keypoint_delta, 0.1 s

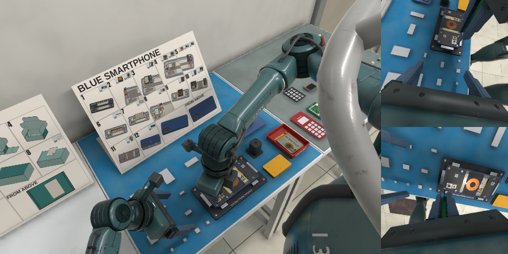R 25 635 335, 0 100 0, 48 0 88, 12. L -77 658 301, 52 76 37, 58 0 -81, 100. Base. Camera 1525, -5 75 66, 100 7 0

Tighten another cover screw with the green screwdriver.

R500503500507499510495499488 L500500500500500500500500500 B500500500
